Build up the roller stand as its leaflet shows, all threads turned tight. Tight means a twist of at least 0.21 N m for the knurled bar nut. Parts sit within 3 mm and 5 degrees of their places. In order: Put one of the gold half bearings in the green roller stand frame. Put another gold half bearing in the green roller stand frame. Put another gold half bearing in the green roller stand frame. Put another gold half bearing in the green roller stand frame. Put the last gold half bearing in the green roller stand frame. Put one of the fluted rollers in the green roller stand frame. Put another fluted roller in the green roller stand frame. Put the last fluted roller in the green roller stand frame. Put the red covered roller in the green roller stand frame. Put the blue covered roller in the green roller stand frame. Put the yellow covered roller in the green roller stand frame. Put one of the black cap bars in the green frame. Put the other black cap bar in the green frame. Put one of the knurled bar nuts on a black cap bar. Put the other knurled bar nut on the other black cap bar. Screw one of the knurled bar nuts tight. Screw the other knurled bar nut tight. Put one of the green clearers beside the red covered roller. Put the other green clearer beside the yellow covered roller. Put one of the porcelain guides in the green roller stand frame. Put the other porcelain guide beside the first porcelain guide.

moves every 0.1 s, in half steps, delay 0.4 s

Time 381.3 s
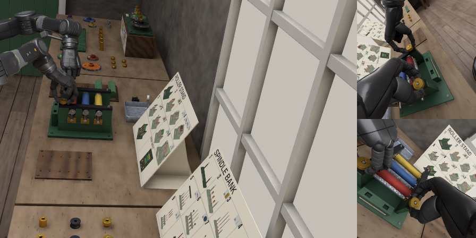C526 R417684648500600500598500518022t515528624i524565625m507565625r490543556l478542551e378629563 L411684686499600500483500599023t516472624i524434626m506435625r490457556l478459551e351651760

Rt503518495i498493498m500492497 L496496501
Lt500485496i499510497m500507498
Rt503514496i499495498m500494497 Lt500487497i499508498m500505498
R498498500500498500500t501506499i500498499m500497499 L498498500502496500500t500495499i499503499m500502499
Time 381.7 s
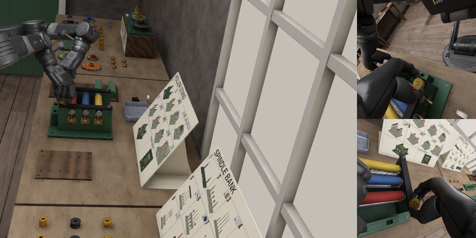C526 R417684648500600500588500453022t514528624i524564625m506565625r490543556l478542551e379620582 L411684686500600499547501588022t516472624i524434626m506435625r490457556l478459551e363654746

R498498500500492500500t500499500i501500500m500500501 L498498500502488500500t501500500i499500500m500500499
R498498500500458500500t500499500i500501500m500501500e497506462 L498498500500456500500t500501500i500499500m500499500e477496537
R498500500500416500500t500499500i500502500m500502500 L498498500500416500500t500501500i500498500m500499500
R496498499500392500500t500498500i500502500m500502499e493538400 L498498500502392500500t501502500i500498500m500498500
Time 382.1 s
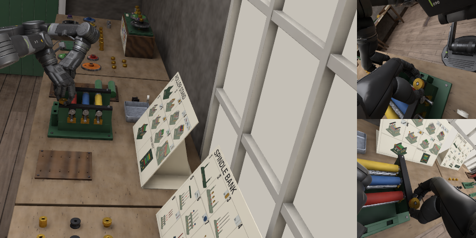C526 R417684648500600500588500453023t515527624i523565625m506565625r490543556l478542551e379620583 L411684686499600499548501587022t515473624i524435626m506435625r490457556l478459551e363655745

R498498498500386500500t499497499i500503500m500503499 L498498500500384500500t501503500i500496500m500497500
R498498498500390500500t500498500m500502500e491554412 L500496498500388498500m500497500e441458552
R498500498500398500500i500502500m500502500r500499502l500499501 L498498498500398498500t500501500r500500501l500500501e449442532
R500498498502402500500i500502500r500497504l501497503 L498496498500404498500r500502503l500500503
